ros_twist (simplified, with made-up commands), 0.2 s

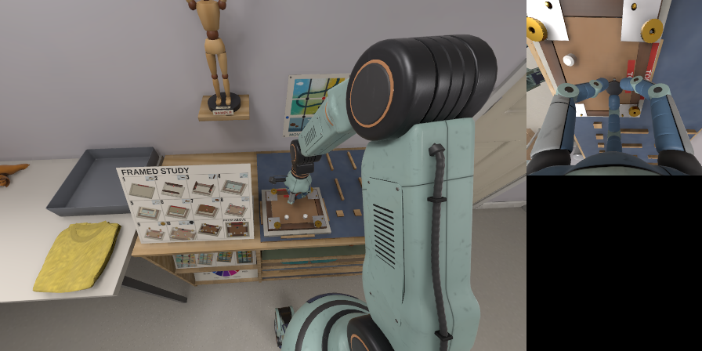R 432 56 80, -1 1 -100, 86 -51 -1, 20, tips 0 -18 146, 16 9 146, -16 9 146. Base. Camera 43 205 737, 61 -4 -80, -7 -100 0

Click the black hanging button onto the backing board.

twist: {linear: {x: -0.001, y: -0.005, z: -0.029}, angular: {x: 0.00, y: 0.00, z: 0.00}}
gripper: {position: 0.005}
thumb: {thumb_x: 0.000, thumb_y: 0.026, thumb_z: -0.008}
index: {index_x: -0.021, index_y: -0.015, index_z: -0.010}
middle: {middle_x: 0.024, middle_y: -0.016, middle_z: -0.010}
cmd_vel: {linear: {x: 0.000, y: 0.000}, angular: {z: 0.00}}
